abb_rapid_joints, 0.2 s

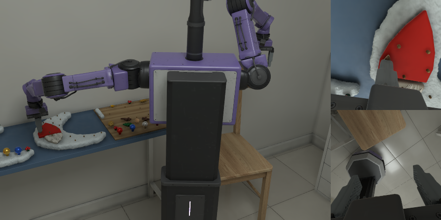R joints 160 -17 -28 108 47 -75 -15, 449 -353 342, 0 0 -100, 0 -100 0, 94. L joints 97 110 62 78 -65 -80 19, 240 717 68, 0 1 -100, 47 -88 -1, 0. Torso joints 764. Base. Camera -1256 80 927, 89 2 -45, 2 -100 1
T_ROB_R: MoveAbsJ [160.2,-16.5,-28.5,108.2,47.3,-75.0,-14.7], vmax, fine, tool0;
T_ROB_R: g_MoveTo 94.0;
T_ROB_L: MoveAbsJ [96.8,110.5,61.7,77.8,-65.0,-80.3,18.7], vmax, fine, tool0;
T_ROB_L: g_MoveTo 0.0;
Set_torso [764.4];
Set_base [0.0,0.0,0.0];

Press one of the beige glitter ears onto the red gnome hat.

T_ROB_R: MoveAbsJ [160.2,-16.6,-28.4,107.9,47.4,-75.4,-14.3], vmax, fine, tool0;
T_ROB_L: MoveAbsJ [96.5,110.8,62.4,78.4,-64.9,-81.0,19.1], vmax, fine, tool0;
Set_torso [763.4];
Set_base [0.1,0.0,0.0];
